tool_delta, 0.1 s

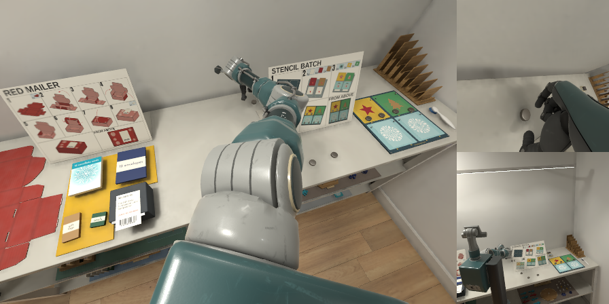R 101 617 734, 17 98 -11, 54 0 84, 26, tips 16 18 107, 16 75 108, 7 44 74, -10 40 66, -21 39 60. Base. Head -77 57. Camera 673, 0 84 55, 100 0 0

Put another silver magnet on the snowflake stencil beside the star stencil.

R488529510499500500501t500499500i500500500m500500500r500500500l500500500 B500500500
